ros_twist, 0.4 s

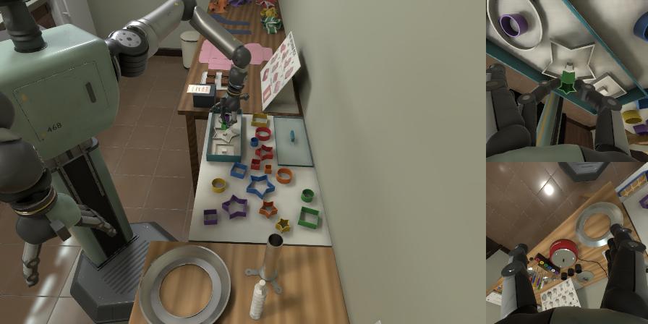R 440 -205 355, 0 0 -100, 0 100 0, 126, tips 0 -75 145, 23 74 147, 0 74 147, -23 74 147. L 171 582 83, -13 -16 -98, 95 -30 -8, 19, tips 0 20 145, 23 -94 136, 0 -16 147, -23 -94 136. Base. Camera 860 -241 896, -41 58 -70, 79 61 5

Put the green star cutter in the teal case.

right_twist: {linear: {x: 0.000, y: 0.000, z: 0.000}, angular: {x: 0.00, y: 0.00, z: 0.00}}
right_gripper: {position: 0.126}
right_thumb: {thumb_x: 0.000, thumb_y: 0.000, thumb_z: 0.000}
right_index: {index_x: 0.000, index_y: 0.000, index_z: 0.000}
right_middle: {middle_x: 0.000, middle_y: 0.000, middle_z: 0.000}
right_ring: {ring_x: 0.000, ring_y: 0.000, ring_z: 0.000}
left_twist: {linear: {x: 0.001, y: 0.004, z: -0.021}, angular: {x: 0.01, y: 0.01, z: 0.03}}
left_gripper: {position: 0.003}
left_thumb: {thumb_x: 0.000, thumb_y: 0.000, thumb_z: 0.000}
left_index: {index_x: 0.000, index_y: 0.000, index_z: 0.000}
left_middle: {middle_x: 0.000, middle_y: 0.000, middle_z: 0.000}
left_ring: {ring_x: 0.000, ring_y: 0.000, ring_z: 0.000}
cmd_vel: {linear: {x: 0.000, y: 0.000}, angular: {z: 0.000}}
